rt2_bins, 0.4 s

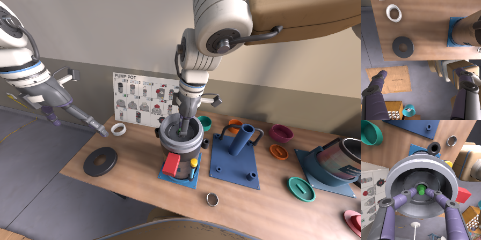R 353 0 285, 0 14 -99, -100 0 0, 17, tips 0 -17 146, 0 16 146. L 318 291 328, 0 0 -100, -23 -97 0, 126, tips 0 82 142, 0 -81 143. Base. Camera 102 2 594, 68 0 -73, 1 -100 0

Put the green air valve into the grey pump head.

0 128 128 138 128 128 128 194 128 122 128 128 136 128 128 128 128 128 128 128 1 128 128 128 128 128 128 128 128 128
